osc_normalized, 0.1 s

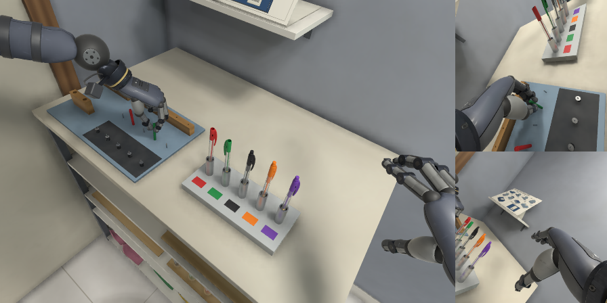R 537 -258 240, 55 48 -68, 51 46 73, 96, tips 15 -12 123, 21 106 124, 4 106 125, -13 107 122, -28 104 102. L 544 278 61, 0 0 -100, -71 71 0, 0, tips 15 -41 124, 24 -56 125, 6 -54 125, -10 -40 66, -21 -39 59. Base. Camera 214 -182 553, 58 38 -72, 61 -79 8

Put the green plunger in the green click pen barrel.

[0.000, 0.000, 0.000, 0.000, 0.000, 0.000, -1.00, 0.000, 0.000, 0.000, 0.000, 0.000, 0.000, 0.000, 0.000, 0.000, 0.000, 0.000, 0.000, 0.000, 0.000, 0.000, 0.000, 0.000, 0.000, 0.000, 0.000, 0.000, 1.00, 0.000, 0.000, 0.000, 0.000, 0.000, 0.000, 0.000, 0.005, -0.007, 0.000, 0.000, 0.000, 0.000, 0.000, 0.000, 0.000, 0.000, 0.000]
